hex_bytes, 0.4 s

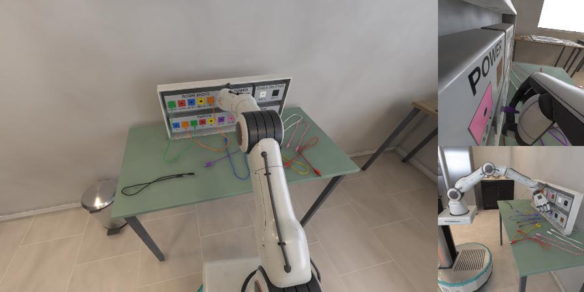R 168 638 873, -1 88 47, 100 0 2, 1, tips 25 51 154, 26 81 157, 9 65 87, -15 62 78, -32 60 71. Base. Camera 731, 0 70 71, 100 0 0

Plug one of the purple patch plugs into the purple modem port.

81484781E800800800FF88008008008008008008007F4814800800800800800800800800800
